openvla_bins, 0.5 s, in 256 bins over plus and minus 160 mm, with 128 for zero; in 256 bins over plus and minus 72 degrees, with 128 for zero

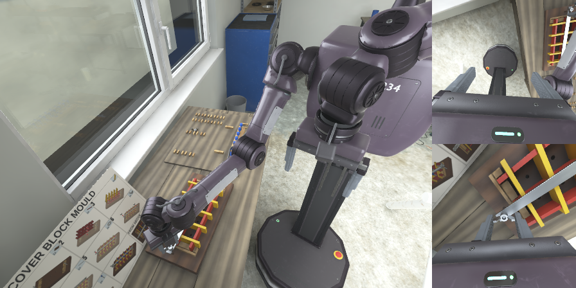R -159 344 769, 5 74 67, 80 -43 42, 41. L 210 68 471, 6 74 66, -80 -37 48, 110. Base. Camera 854, -5 -75 -66

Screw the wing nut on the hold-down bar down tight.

128 128 128 133 202 195 73 128 128 128 128 128 128 255 128 128 128
